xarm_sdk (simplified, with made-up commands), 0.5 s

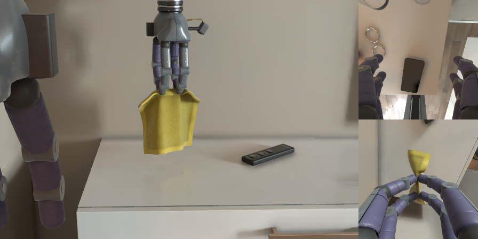R 480 -843 206, 0 0 -100, -24 97 0, 0, tips 22 -12 176, 22 7 177, -22 10 176, -22 -10 175. L 617 -13 276, 0 0 -100, 0 -100 0, 151, tips 22 88 176, 22 -88 176, -22 -88 176, -22 88 176. Camera 513 212 444, -5 -95 -29, -100 5 1
right.set_servo_cartesian([480.4, -843.0, 205.9, -179.8, -0.1, -166.2])
right.set_gripper_position(0)
right.move_thumb(22.1, -11.8, 175.8)
right.move_index(22.1, 7.3, 176.7)
right.move_middle(-22.1, 10.1, 175.6)
right.move_ring(-22.1, -9.5, 175.1)
left.set_servo_cartesian([616.9, -13.3, 275.8, -180.0, 0.0, 0.0])
left.set_gripper_position(850)
left.move_thumb(22.1, 87.6, 175.9)
left.move_index(22.1, -87.6, 175.9)
left.move_middle(-22.1, -87.6, 175.9)
left.move_ring(-22.1, 87.7, 175.9)

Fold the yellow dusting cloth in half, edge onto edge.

right.set_servo_cartesian([474.7, -820.8, 187.2, -179.8, -0.1, -166.3])
right.move_thumb(22.2, 16.5, 160.2)
right.move_index(22.1, -32.5, 150.0)
right.move_middle(-22.1, -28.7, 151.1)
right.move_ring(-22.1, 27.3, 151.6)
left.set_servo_cartesian([617.0, -13.4, 275.7, -180.0, 0.0, 0.0])
